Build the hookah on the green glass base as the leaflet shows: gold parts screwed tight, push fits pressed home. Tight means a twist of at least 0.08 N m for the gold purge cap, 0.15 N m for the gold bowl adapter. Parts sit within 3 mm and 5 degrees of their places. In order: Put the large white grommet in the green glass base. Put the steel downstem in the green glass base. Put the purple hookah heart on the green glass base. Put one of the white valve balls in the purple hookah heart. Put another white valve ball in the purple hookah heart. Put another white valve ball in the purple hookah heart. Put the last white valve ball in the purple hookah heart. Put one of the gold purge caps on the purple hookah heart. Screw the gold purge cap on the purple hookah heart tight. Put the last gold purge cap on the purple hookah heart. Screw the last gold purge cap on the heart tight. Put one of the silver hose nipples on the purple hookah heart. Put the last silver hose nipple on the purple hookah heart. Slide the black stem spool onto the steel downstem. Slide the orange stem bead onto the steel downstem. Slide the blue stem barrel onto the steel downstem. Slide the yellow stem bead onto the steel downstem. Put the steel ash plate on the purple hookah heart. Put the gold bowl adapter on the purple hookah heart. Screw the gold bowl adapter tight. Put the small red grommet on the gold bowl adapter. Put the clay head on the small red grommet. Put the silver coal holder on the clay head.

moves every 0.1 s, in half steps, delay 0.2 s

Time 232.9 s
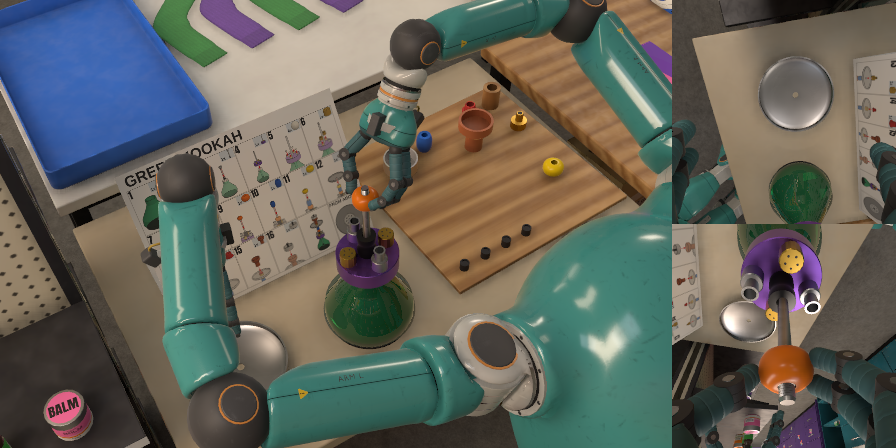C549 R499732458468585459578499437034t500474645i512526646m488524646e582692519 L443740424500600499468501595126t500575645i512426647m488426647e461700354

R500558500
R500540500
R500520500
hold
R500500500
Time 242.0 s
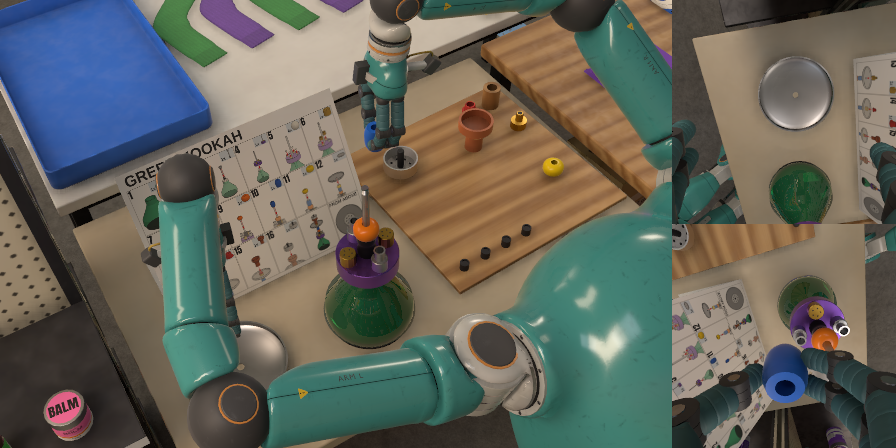C549 R501710471486599494534499406025t500478645i512520646m488520646e576672499 L443740424500600499468501595126t500575645i512426647m488426647e461700354

R485506453499506503500
R495506478
hold
hold
hold
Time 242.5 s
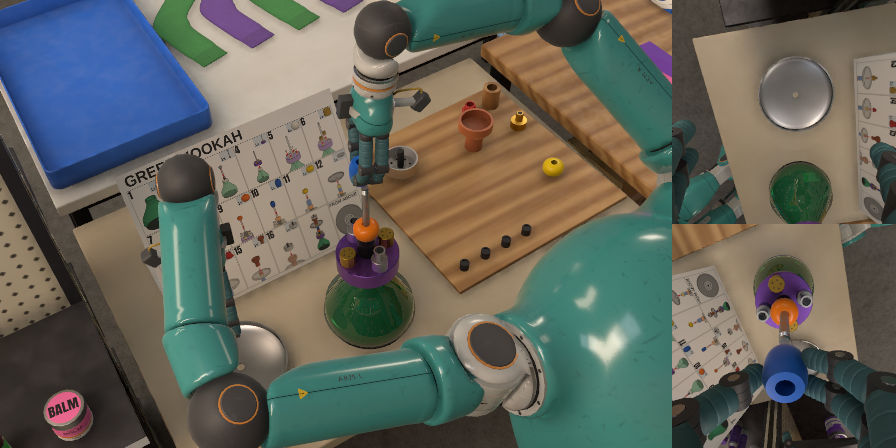C549 R497711457485599495529500404025t500478645i512520646m488520646e571671492 L443740424500600499468501595126t500575645i512426647m488426647e461700354

R504508503503500496500
R507516505503500494500
R506524503502500495500
R504526503
R500518500
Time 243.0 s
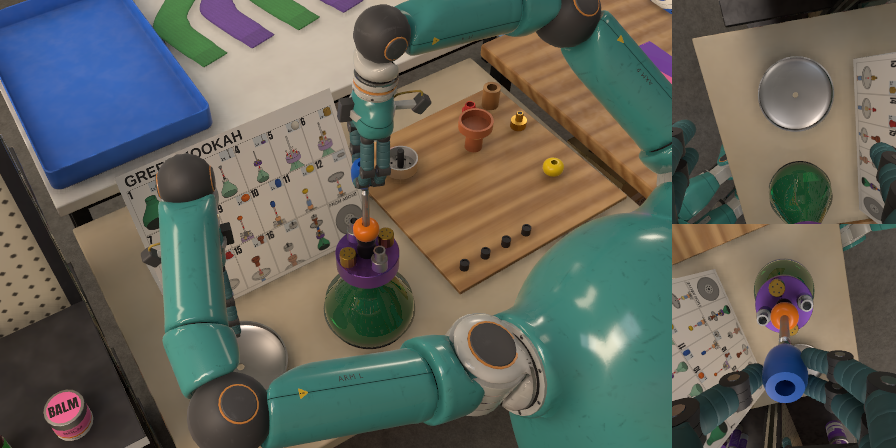C549 R498713458488599497529500404025t500478645i512520646m488520646e571672492 L443740424500600499468501595126t500575645i512426647m488426647e461700354

hold
hold
hold
R500522500
R500548500
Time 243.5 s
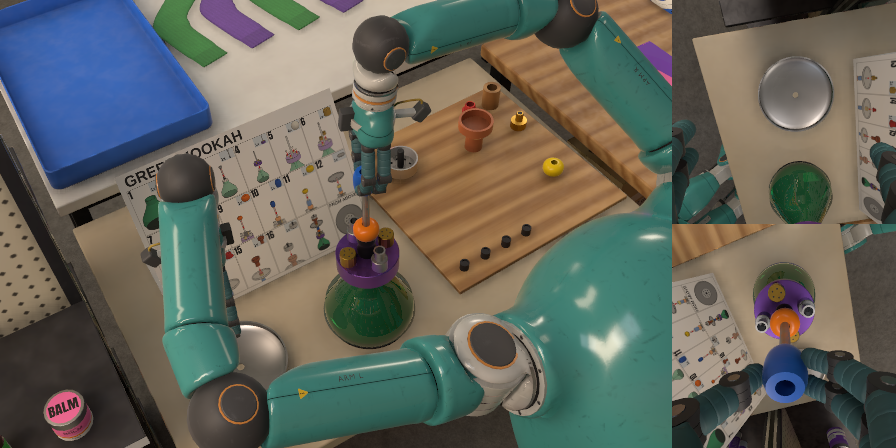C549 R499717458488599497529500404025t500478645i512520646m488520646e571673493 L443740424500600499468501595126t500575645i512426647m488426647e461700354

R501568502
R501574502
R500562500
R500544500
R500522500
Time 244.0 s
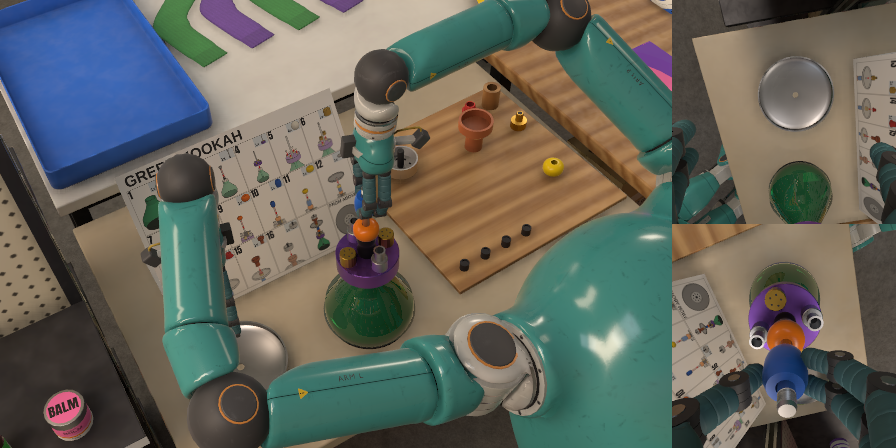C549 R499733458488599496529500404025t500478645i512520646m488520646e570678498 L443740424500600499468501595126t500575645i512426647m488426647e461700354

R500508500
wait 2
Rt500509497i500494498m500493498
R500502500t500503499i500498499m500498499
Rt500499500i500501500m500501500
Rt500498500i500502500m500502500
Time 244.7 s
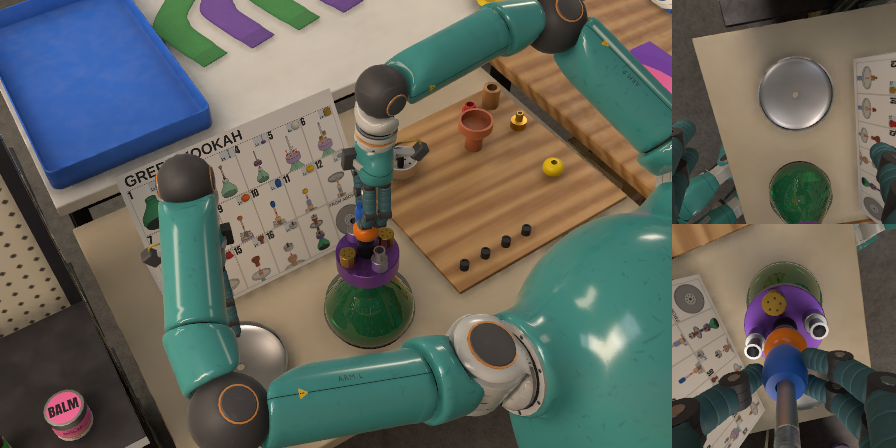C549 R499736458488599496529500404025t500478645i512521646m488520647e569680499 L443740424500600499468501595126t500575645i512426647m488426647e461700354

R500500500t500497500i500503500m500503500
Rt500496500i500504500m500504500
Rt500495500i500505500m500506500
hold
hold
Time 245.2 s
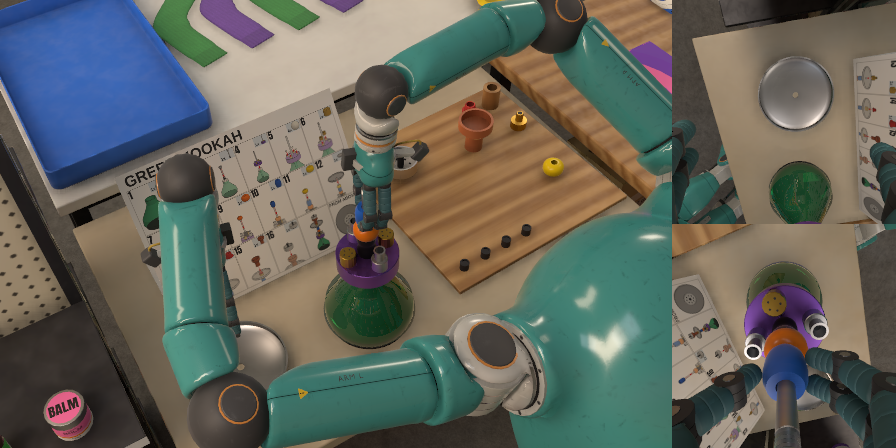C549 R499736458488599496529500404037t500472646i512526646m488526647e569680499 L443740424500600499468501595126t500575645i512426647m488426647e461700354

R500476500t500495500i500505500m500505500
R503456501t500493500i500508500m500508500
R511452503
R525464511501498497500i500504500m500504500e523478503
R549482530503494496500
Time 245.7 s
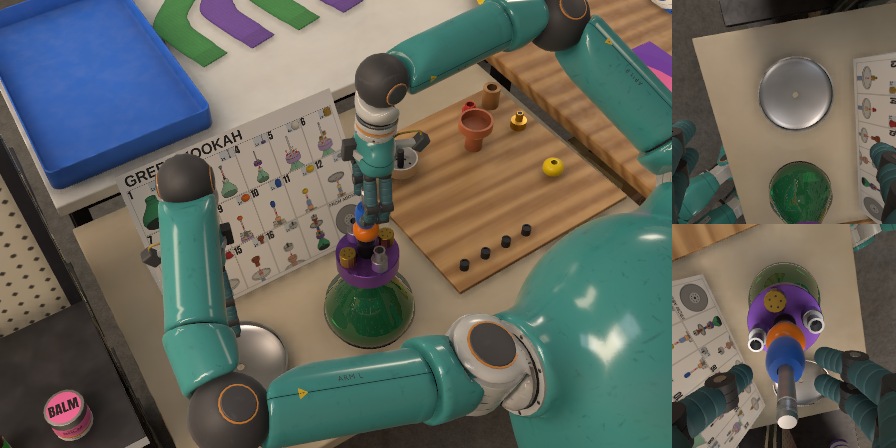C549 R500729458488599496529500404051t500465646i512533646m488533647e571677498 L443740424500600499468501595126t500575645i512426647m488426647e461700354

R571498545502492495500
R581514555502494495500
R582526562502496495500
R579532564502496495500
R575536566
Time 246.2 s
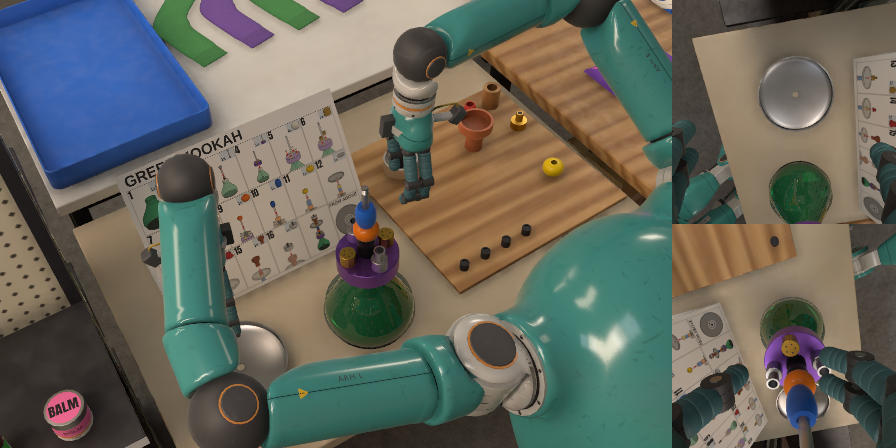C549 R520730472492600498534500406054t500464646i512535646m488535647e586675511 L443740424500600499468501595126t500575645i512426647m488426647e461700354

R572540568500498496500
R570544568
R567546568501500497500e579524539
R567548568
R567548566501500497500
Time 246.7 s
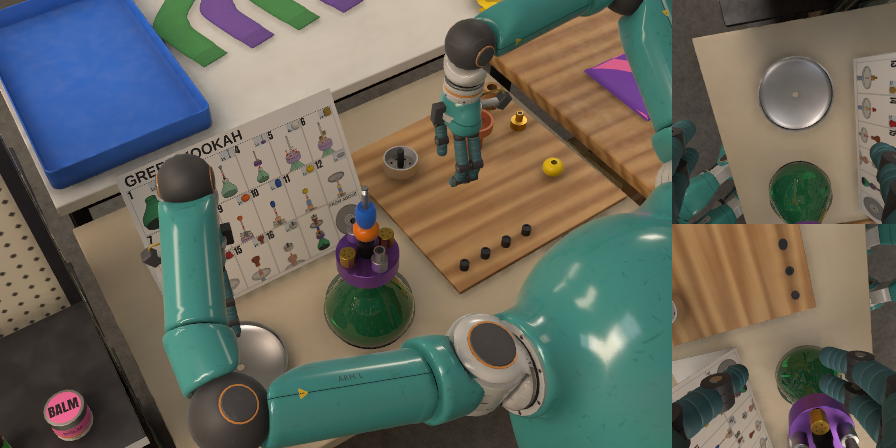C549 R540742490494600498535500406054t500464646i512535646m488535647e608682525 L443740424500600499468501595126t500575645i512426647m488426647e461700354

R567552568
R565554567502502499500
R564554565
R564554565500502500500
R565554567e582532500
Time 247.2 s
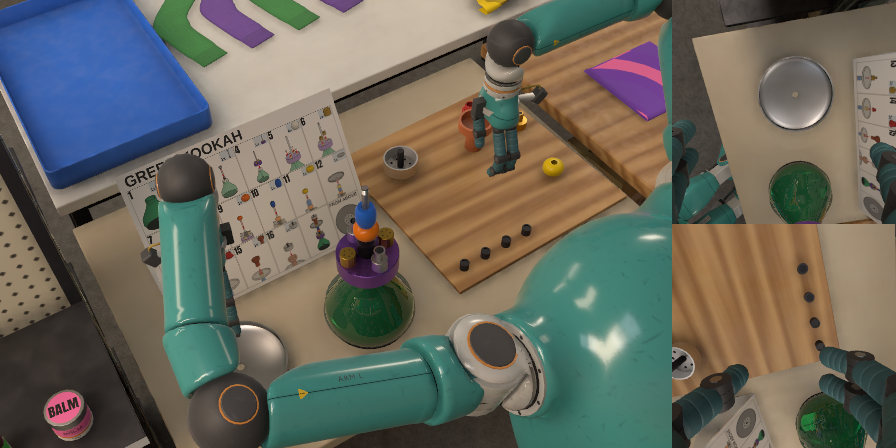C549 R556755506495600499534501406054t500464646i512535646m488535647e630692531 L443740424500600499468501595126t500575645i512426647m488426647e461700354

R564556565500504500500e578526493
R563556563498504501500e577528489
R565556562499502503500e574528484
R567558563501504502500
R566558562501504502500
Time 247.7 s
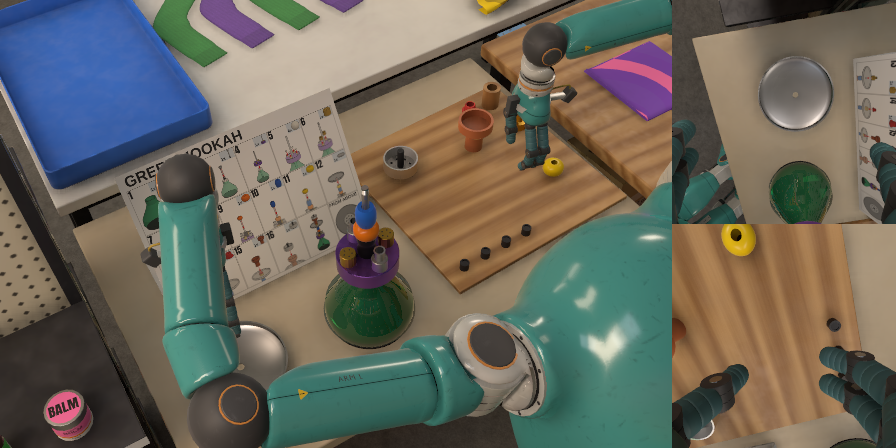C549 R576771526494600498532500405054t500464646i512535646m488535647e652701529 L443740424500600499468501595126t500575645i512426647m488426647e461700354

R565558560499502503500
R561556555500502504500
R554550548500504504500
R540536535
R526522522
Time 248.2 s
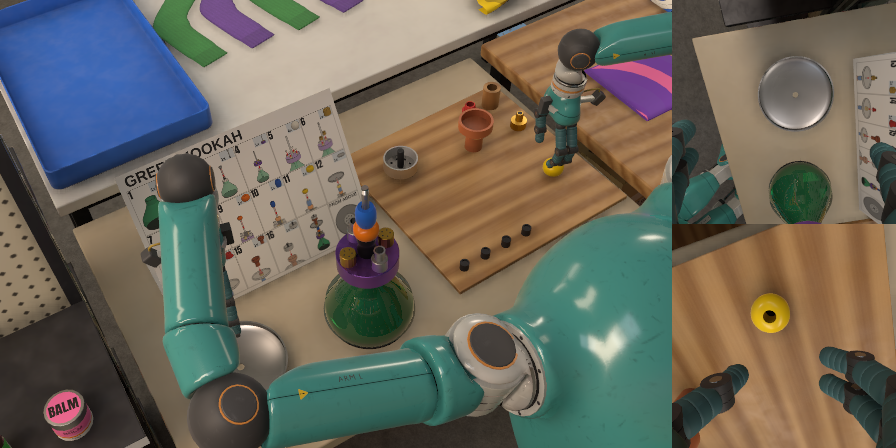C549 R592786540490600497529500404054t500464646i512535646m488535647e666706523 L443740424500600499468501595126t500575645i512426647m488426647e461700354

R512510509
hold
hold
hold
hold
hold
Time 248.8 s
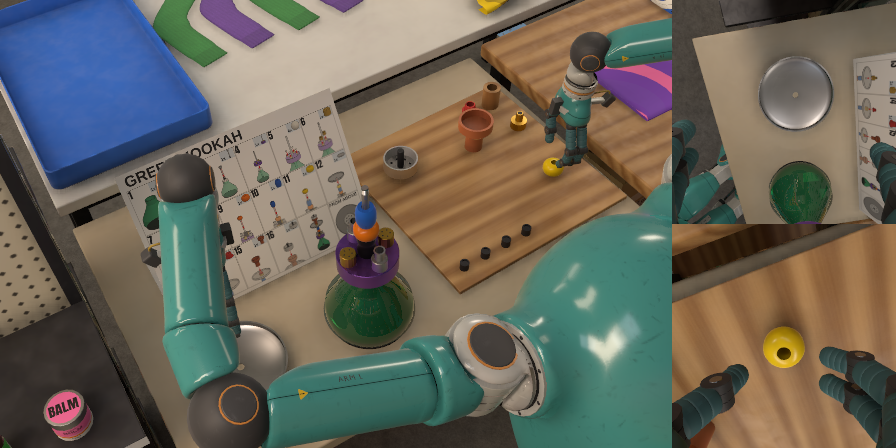C549 R595788542490600498529501404054t500464646i512535646m488535647e668706522 L443740424500600499468501595126t500575645i512426647m488426647e461700354

R497498499
hold
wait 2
R501516502
R501532502498500501500
R503538501
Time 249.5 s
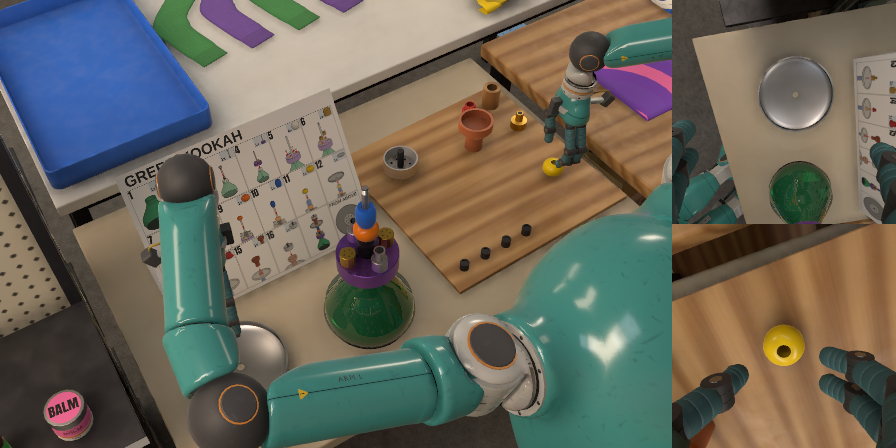C549 R594789542490600498529501404054t500464646i512535646m488535647e668707522 L443740424500600499468501595126t500575645i512426647m488426647e461700354

R503538501
R500536500
R500528500
R500516500
hold
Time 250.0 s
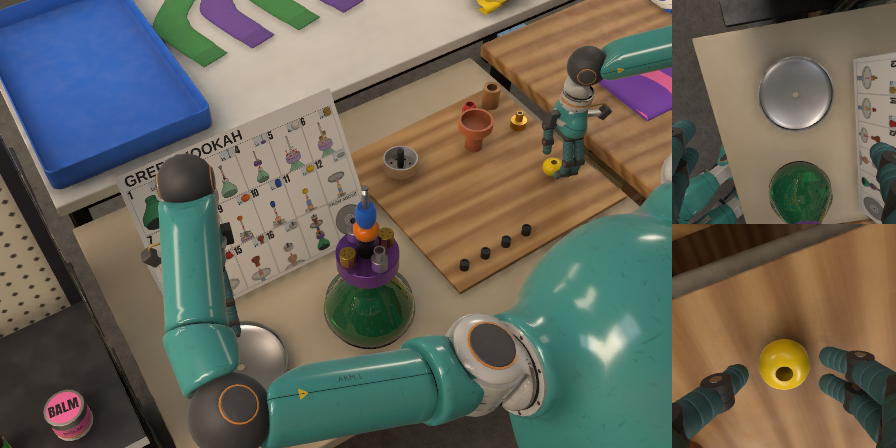C549 R595799542490599497529500404054t500464646i512535646m488535647e665709524 L443740424500600499468501595126t500575645i512426647m488426647e461700354

hold
hold
R500500500t500505500i500495500m500495500
hold
Rt500505500i500495500m500495500
Rt500505500i500495500m500495500
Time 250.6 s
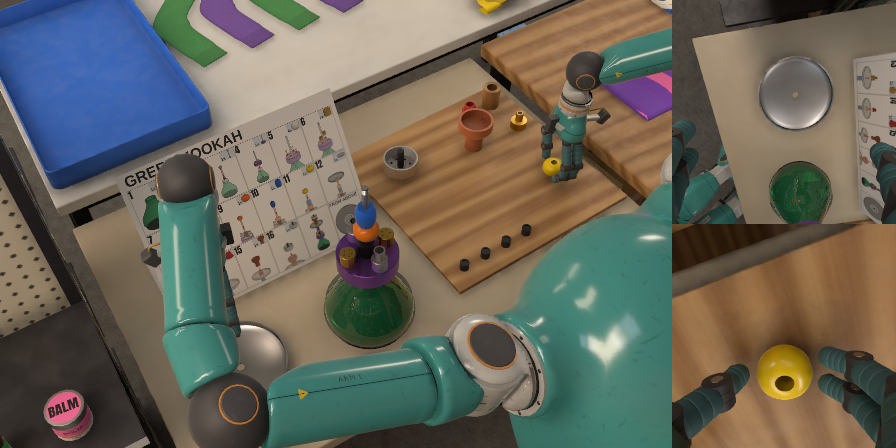C549 R594799542490599497529500404046t500468646i512531647m488531647e665709524 L443740424500600499468501595126t500575645i512426647m488426647e461700354

Rt500505500i500495500m500495500
Rt500505500i500495500m500495500
Rt500505500i500495500m500495500
Rt500502500i500499500m500499500
Rt500505498i500497499m500496499
Rt500510497i500494498m500493498
Rt500512496i500491497m500491497
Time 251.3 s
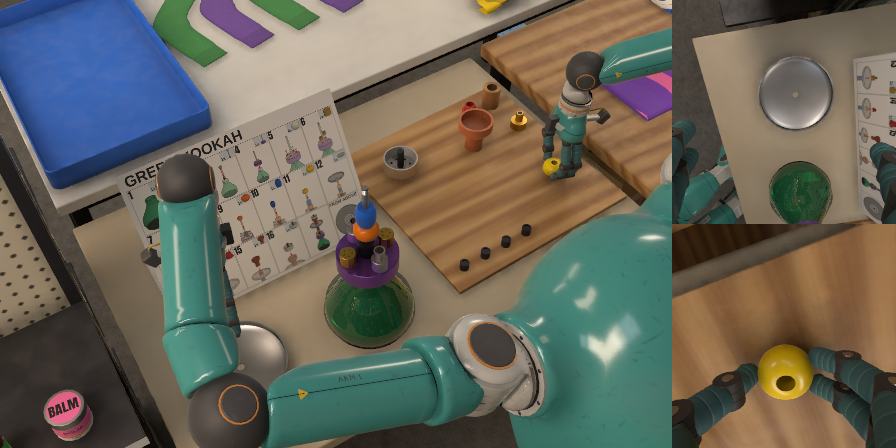C549 R594799542490599497529500404037t500473646i512526647m488526647e665709524 L443740424500600499468501595126t500575645i512426647m488426647e461700354

hold
R500486500i500491498m500491498
R499460498
R491434491
R477416479
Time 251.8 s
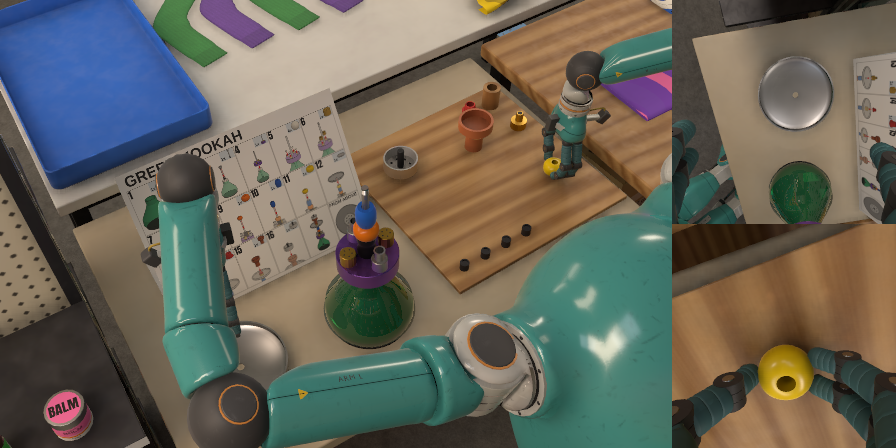C549 R594797542490599497529500404035t500474645i512526646m488525646e666708523 L443740424500600499468501595126t500575645i512426647m488426647e461700354

R461410467
R452412458e479478507
R445418451
R440422449
R439428447
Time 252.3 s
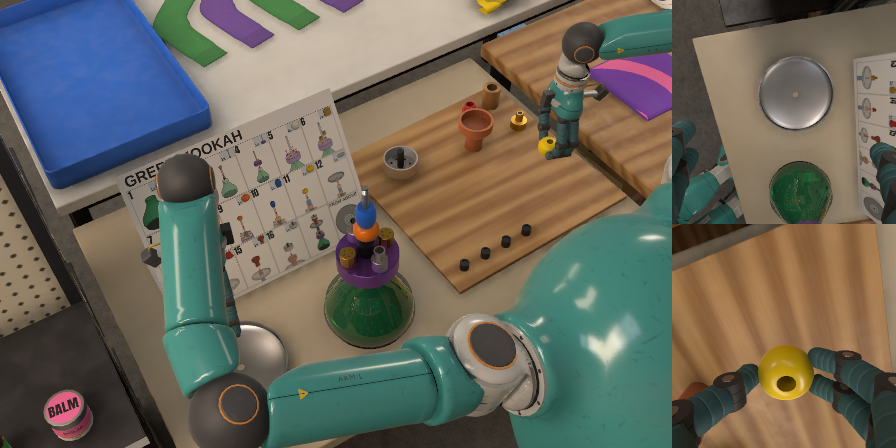C549 R584772533490599497529501404035t500474645i512526646m488525647e663703524 L443740424500600499468501595126t500575645i512426647m488426647e461700354

R438428445
R437430444
R434432443e429462512
R434434443e423458506
R434436443e423460502
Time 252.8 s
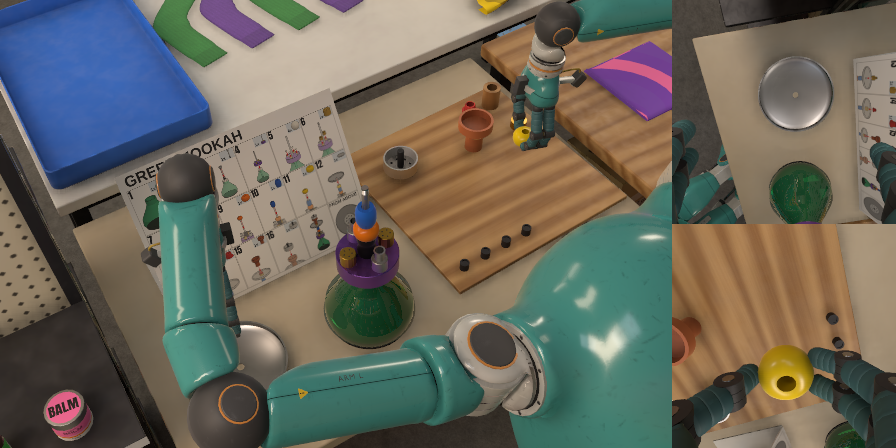C549 R568755519490599497529500404035t500474645i512526646m488525647e647696529 L443740424500600499468501595126t500575645i512426647m488426647e461700354

R433438441e418462497
R433438441e417460491
R432438439e416460485
R431440438e415460479
R429442439e415462472
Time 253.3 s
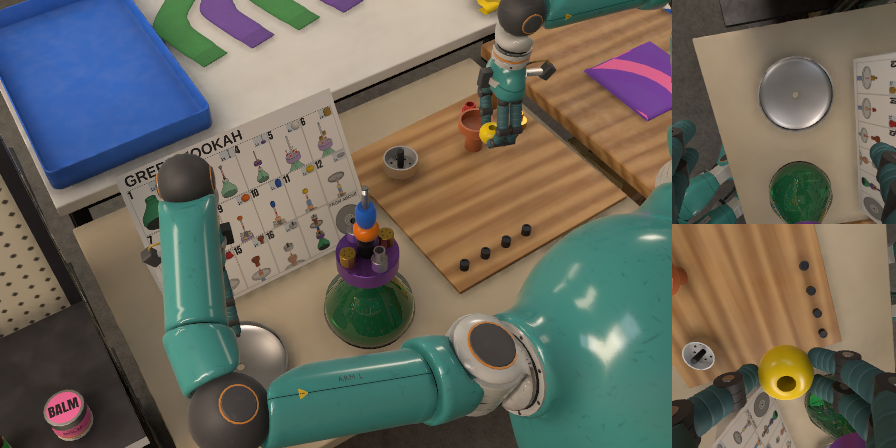C549 R550737503490599497529500404035t500474645i512526646m488525647e624684527 L443740424500600499468501595126t500575645i512426647m488426647e461700354

R429444439e416462464
R428446437e417464457
R427448435
R426452436
R424456433
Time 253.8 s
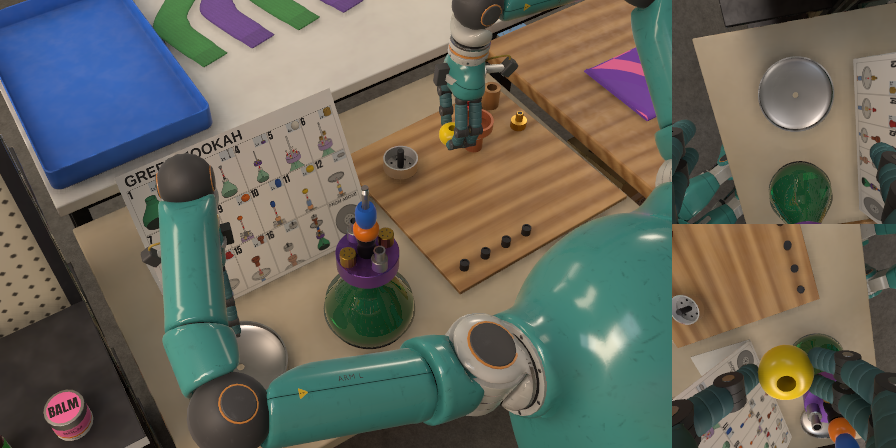C549 R530722487491600497529500404035t500474645i512526646m488525647e601674517 L443740424500600499468501595126t500575645i512426647m488426647e461700354

R424462433
R421468432
R420478430
R423490431
R436500442
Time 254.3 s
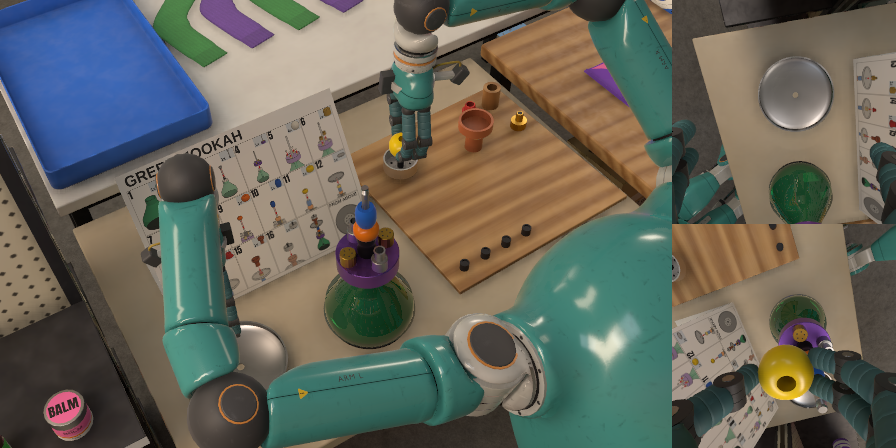C549 R507711466491600496529499404035t500474645i512526646m488525647e578670499 L443740424500600499468501595126t500575645i512426647m488426647e461700354

R454508459501500502500
R473510476
R488504491
hold
hold
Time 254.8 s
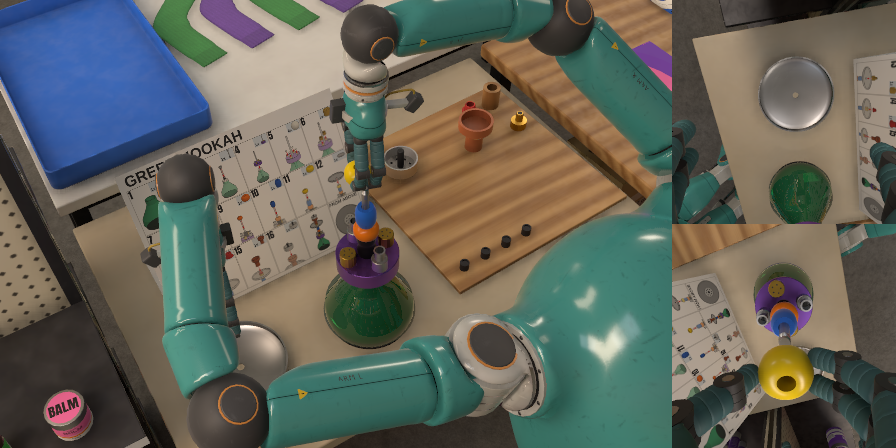C549 R496712457491600497529500404035t500474645i512526646m488525647e568672487 L443740424500600499468501595126t500575645i512426647m488426647e461700354

hold
hold
R506506503
R515512506
R516514507
R513516507499500498500
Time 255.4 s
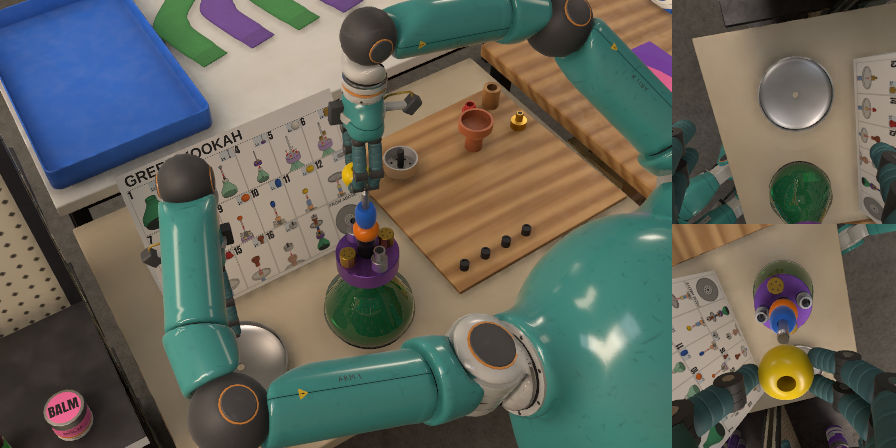C549 R496713457490599497529500404035t500474645i512526646m488525647e569672490 L443740424500600499468501595126t500575645i512426647m488426647e461700354

R506520503
R503524501
R500516500
R500506500
hold
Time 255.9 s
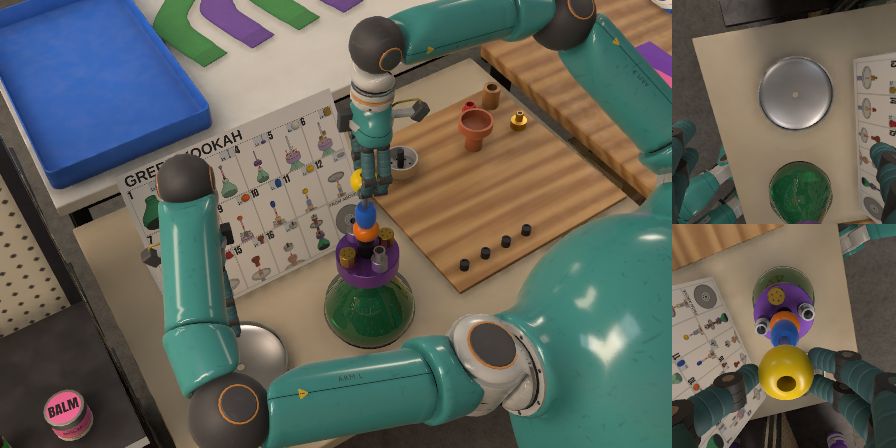C549 R499718458491600496529499404035t500474645i512526646m488525647e570674493 L443740424500600499468501595126t500575645i512426647m488426647e461700354

hold
R500520500e502500503
R500540500
R500544500
R500536500
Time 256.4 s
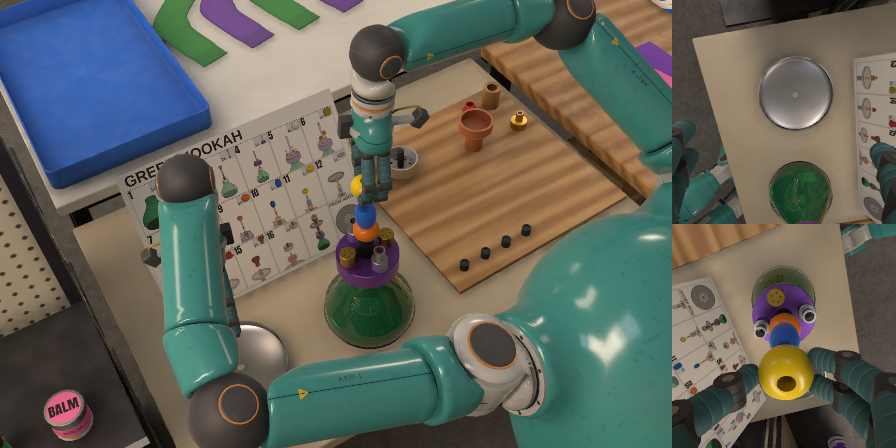C549 R499724458491600496529499404035t500474645i512526646m488525647e570674494 L443740424500600499468501595126t500575645i512426647m488426647e461700354

R500520500
hold
hold
R500502500t500508498i500493498m500493498
Rt500503499i500498499m500498499
Rt500499500i500501500m500501500
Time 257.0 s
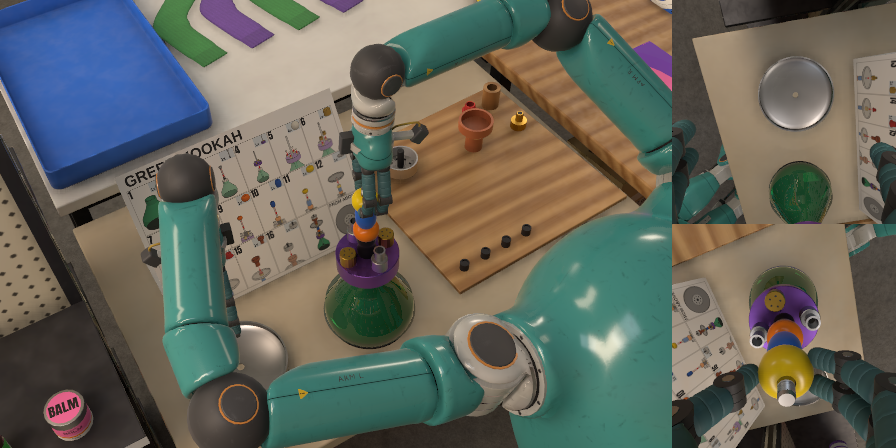C549 R499728458491600496529499404035t500474645i512526646m488525647e570676496 L443740424500600499468501595126t500575645i512426647m488426647e461700354

Rt500498500i500502500m500502500
Rt500497500i500503500m500503500
Rt500496500i500504500m500504500
Rt500494500i500505500m500506500
Rt500496500
Rm500503500
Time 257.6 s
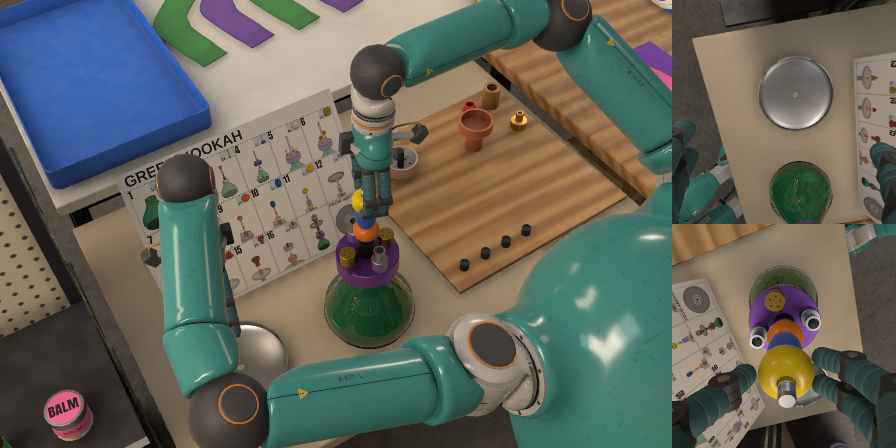C549 R499728458491600496529499404047t500468645i512531646m488531647e570676496 L443740424500600499468501595126t500575645i512426647m488426647e461700354

Rt500499500 Lt500503499i500497499m500497499
Lt500511494i500489495m500489495
Lt500520487i500479488m500479488
Lt500522482i500476484m500476484
Lt500517485i500482486m500482486
Lt500509491m500490492
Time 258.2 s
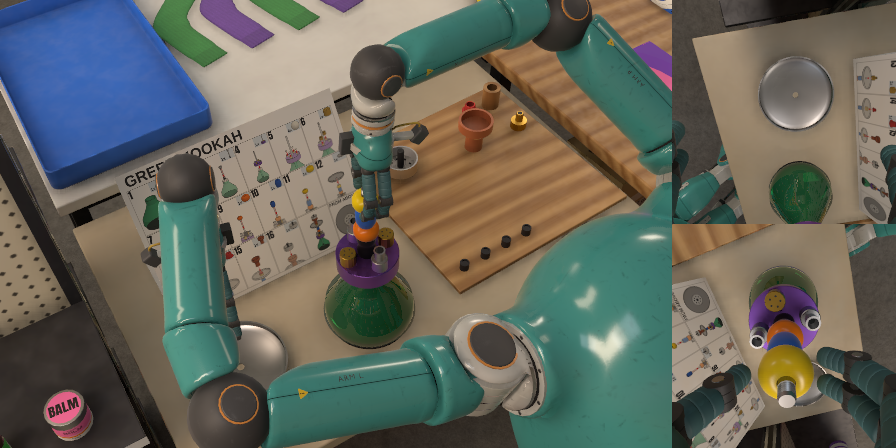C549 R499728458491600496529499404050t500466645i512533646m488533647e570676496 L443740424500600499468501595126t500593634i512408637m488408637e461700354

Li500496496
hold
Rt500501500i500499500m500498500
R500484500t500504500i500498500m500497500 L501518502
R501460502t500501500i500499500m500499500 L500542504
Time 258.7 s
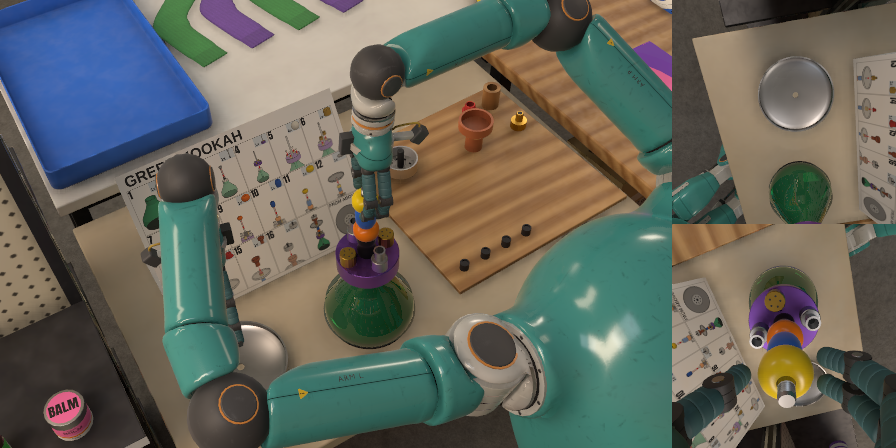C549 R499728458491600496529499404050t500466645i512532646m488533647e570676496 L443740424500600499468501595126t500601626i512400630m488398629e461700354

R507454505500496500500t500505499i500496499m500496499 L499570507
R520462512500490500500t500501500i500499500m500499500 L499590510
R546480529500478500500t500504500i500497500m500497500 L499600514
R571496550500464500500t500499501i500500501m500500501 L499602514
R585514567501454497500 L500602516
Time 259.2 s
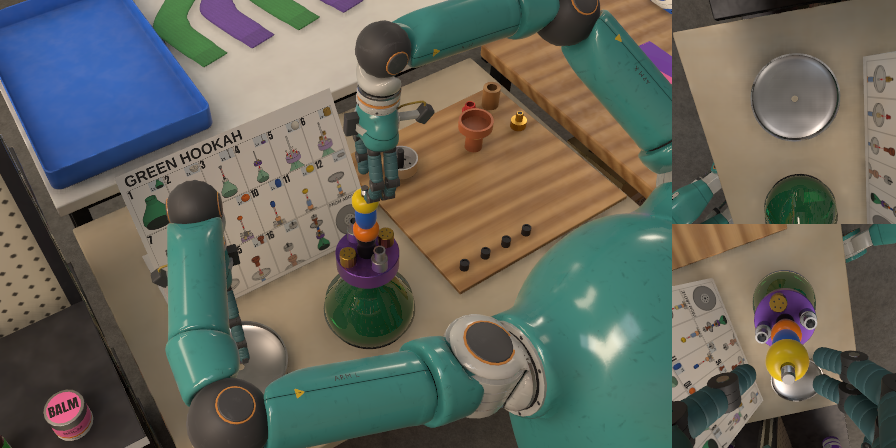C549 R504719461491600496537499407043t500470645i512530646m488530646e575673498 L443760426500600499469501595126t500601626i512400630m488398629e460703354

R588526577501450497500t500498500m500501500 L499602514
R587536582501448497500 L496600514
R584540586503448496500e583538571 L498598513e485518527
R578544587503450496500e582540562 L500580512502500499500e489514525
R574548587501450497500e580544554 L498554508
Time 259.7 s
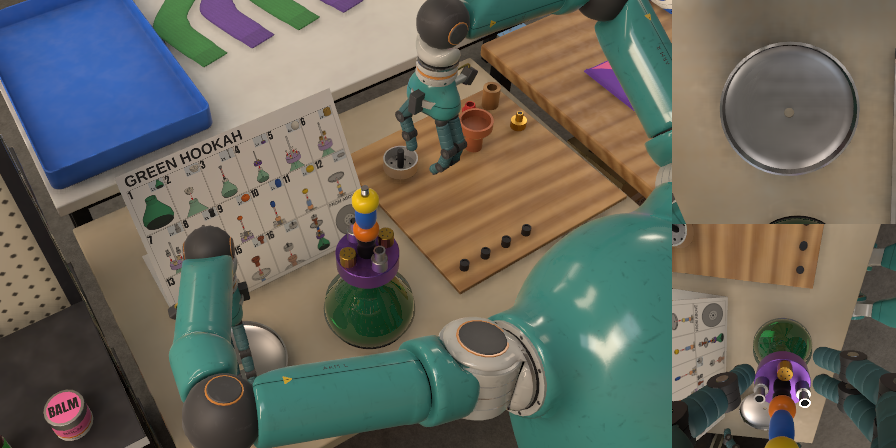C549 R527726481494600494575500433044t500469645i512530647m488530647e596681520 L442787430500600499469501595126t500601626i512400630m488398629e457709360

R570550589502450499500 L499530503500500500500
R568552590503452498500 L500510500
R566554589503452498500
R562556591503450498500 L500500500
R559558593502450499500
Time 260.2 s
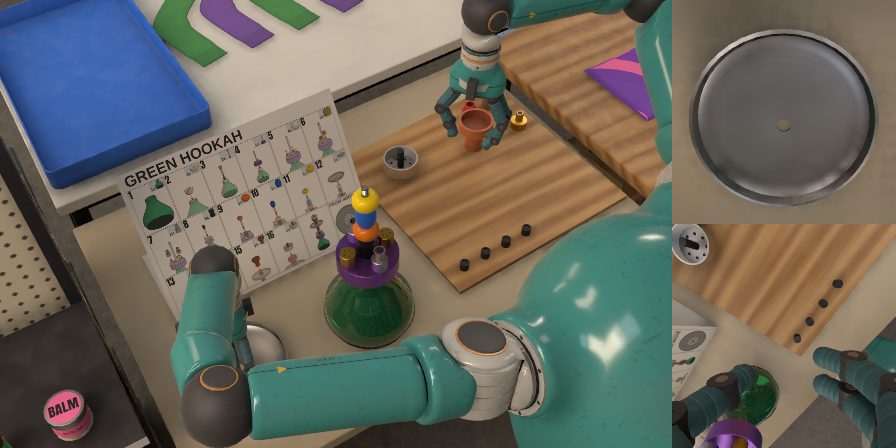C549 R547740506498600494596500474044t500469645i512530647m488530647e619694532 L442795431500600499469501595126t500601626i512400630m488398629e456710363

R554560593502452499500e568532508
R553562594504452500500
R550562594504452500500
R549564596503452501500
R546564596503452501500
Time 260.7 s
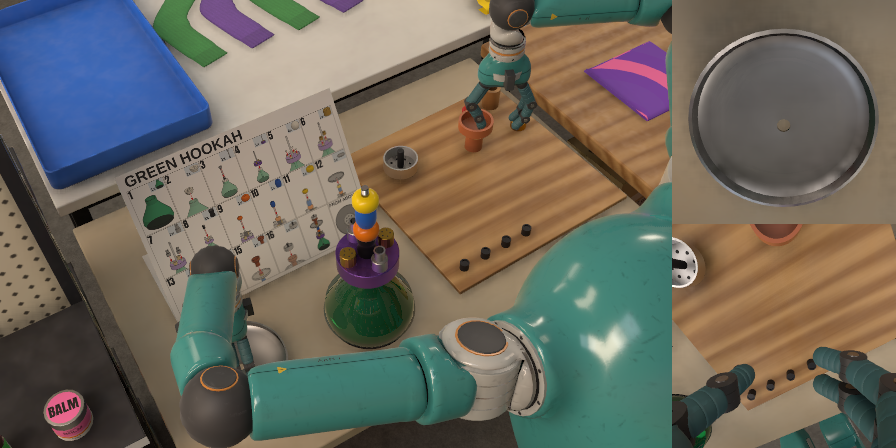C549 R564758534501600496597500523044t500469645i512530647m488530647e637704534 L442795431500600499469501595126t500601626i512400630m488398629e456711362

R544566595504452503500
R541568594504452503500
R538568598503452501500
R536568597503452501500e504520503
R532566590504456503500
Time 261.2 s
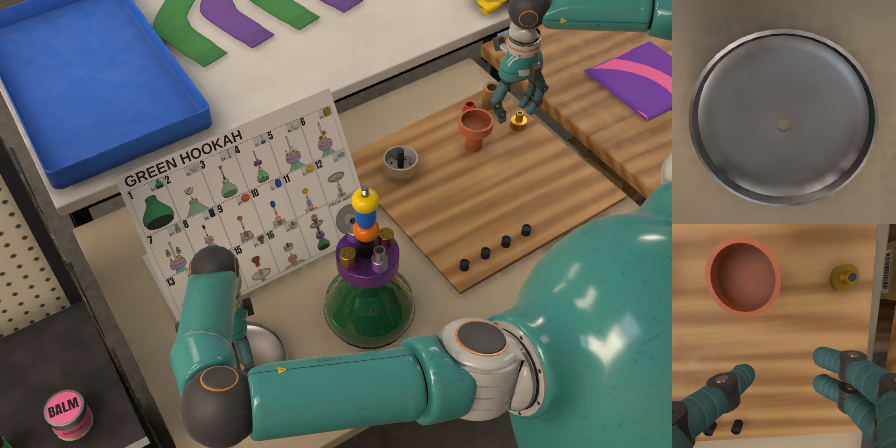C549 R574775557501600498581501559044t500469645i512530647m488530647e645712534 L442795431500600499469501595126t500601626i512400630m488398629e456711362

R526560579504460503500
R517546559503470501500
R510528538503482501500
R504512519503490501500
R501504506
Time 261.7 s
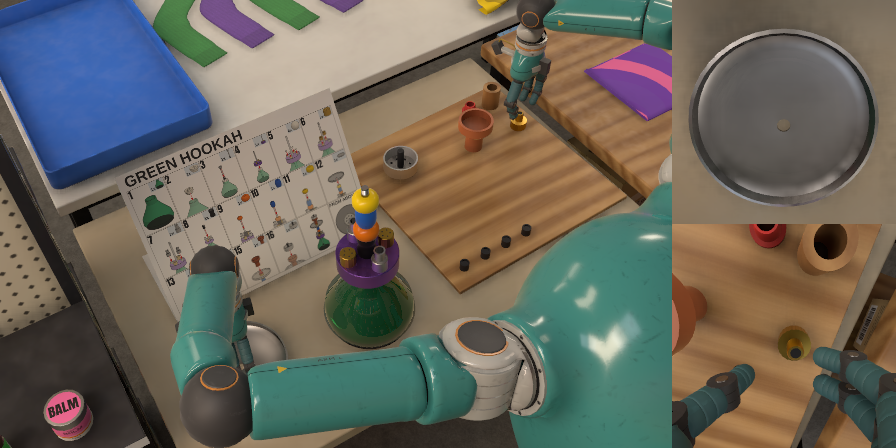C549 R581789576500600500558500582044t500469645i512530647m488530647e643717535 L442795431500600499469501595126t500601626i512400630m488398629e456710363

hold
hold
L497516499
L497534499
L497540499
L499536498
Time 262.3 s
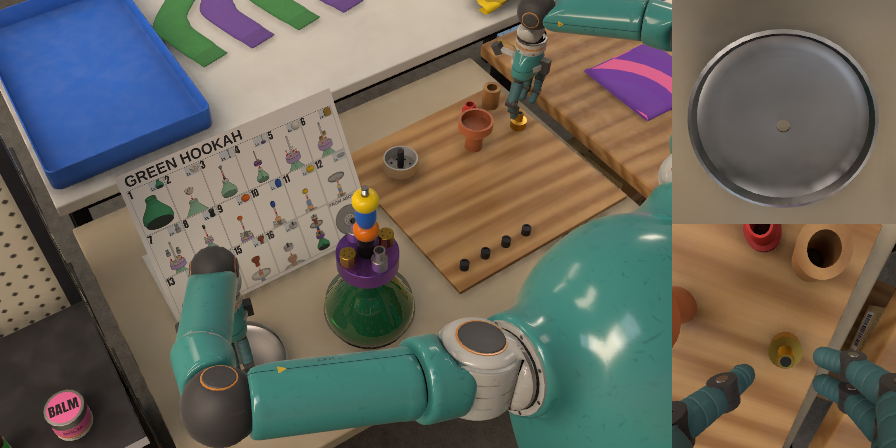C549 R581789577500600500557500582044t500469645i512530647m488530647e643718535 L442799431500600499469501595126t500601626i512400630m488398629e455712363

L500532500
L500532500
L500520500
hold
hold
